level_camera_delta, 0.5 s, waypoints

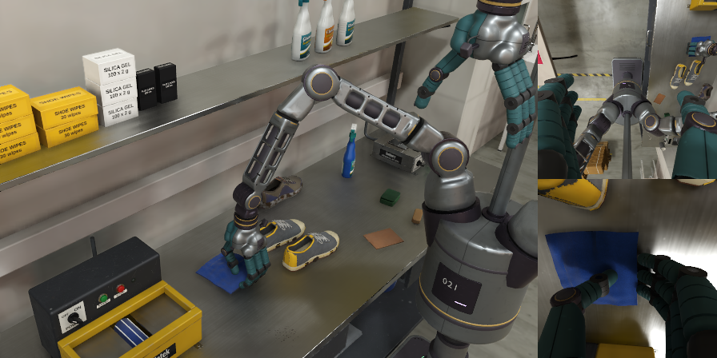R -36 1343 1504, -3 100 2, 78 3 -62, 39, tips 0 -35 232, 37 32 234, 0 32 234, -37 32 234. L 479 494 1113, 0 100 0, -73 0 68, 202, tips 0 120 232, 37 -117 234, 0 -117 234, -37 -117 234. Camera 1373, 2 53 85, 100 -5 0

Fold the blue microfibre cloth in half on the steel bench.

R500501500500500500501t500500500i500501500m500501500r500501500 L500500500
